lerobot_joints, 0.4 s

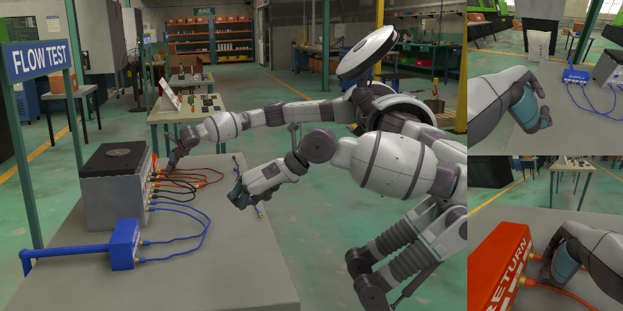R joints 115 42 -89 69 -136 74 -48, 1009 -416 1, 49 14 -86, 10 -99 -11, 0, tips 25 46 133, 28 66 136, 9 56 79. L joints 142 110 -92 123 -95 57 -121, 565 546 223, 29 -48 -82, -85 -53 0, 9, tips 24 -37 133, 26 -80 135, 8 -54 93. Torso joints 313. Base. Camera 516 1609 667, 8 -96 -28, -100 -6 -5
{"right_j1.pos": 115.0, "right_j2.pos": 41.7, "right_j3.pos": -89.4, "right_j4.pos": 68.8, "right_j5.pos": -135.7, "right_j6.pos": 73.8, "right_j7.pos": -47.8, "right_grip.pos": 0, "right_thumb_x.pos": 24.8, "right_thumb_y.pos": 46.1, "right_thumb_z.pos": 132.8, "right_index_x.pos": 27.7, "right_index_y.pos": 65.6, "right_index_z.pos": 135.7, "right_middle_x.pos": 8.8, "right_middle_y.pos": 56.0, "right_middle_z.pos": 78.6, "left_j1.pos": 141.5, "left_j2.pos": 109.6, "left_j3.pos": -92.2, "left_j4.pos": 122.9, "left_j5.pos": -94.7, "left_j6.pos": 56.7, "left_j7.pos": -121.2, "left_grip.pos": 8, "left_thumb_x.pos": 24.0, "left_thumb_y.pos": -37.3, "left_thumb_z.pos": 133.1, "left_index_x.pos": 26.1, "left_index_y.pos": -79.6, "left_index_z.pos": 135.1, "left_middle_x.pos": 8.0, "left_middle_y.pos": -54.2, "left_middle_z.pos": 92.6, "t1.pos": 313.2, "forward.pos": 0.0, "left.pos": 0.0, "turn_left.pos": 0.0}

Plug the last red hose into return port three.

{"right_j1.pos": 115.0, "right_j2.pos": 42.3, "right_j3.pos": -89.3, "right_j4.pos": 69.9, "right_j5.pos": -135.6, "right_j6.pos": 74.3, "right_j7.pos": -47.7, "right_grip.pos": 0, "right_thumb_x.pos": 26.8, "right_thumb_y.pos": 61.9, "right_thumb_z.pos": 125.1, "right_index_x.pos": 31.0, "right_index_y.pos": 49.6, "right_index_z.pos": 126.0, "right_middle_x.pos": 8.8, "right_middle_y.pos": 56.0, "right_middle_z.pos": 78.7, "left_j1.pos": 141.5, "left_j2.pos": 109.5, "left_j3.pos": -92.2, "left_j4.pos": 122.9, "left_j5.pos": -94.7, "left_j6.pos": 56.7, "left_j7.pos": -121.2, "left_grip.pos": 8, "left_thumb_x.pos": 23.9, "left_thumb_y.pos": -37.3, "left_thumb_z.pos": 133.1, "left_index_x.pos": 25.9, "left_index_y.pos": -79.7, "left_index_z.pos": 134.9, "left_middle_x.pos": 8.0, "left_middle_y.pos": -54.2, "left_middle_z.pos": 92.7, "t1.pos": 313.2, "forward.pos": 0.4, "left.pos": 0.0, "turn_left.pos": 0.1}
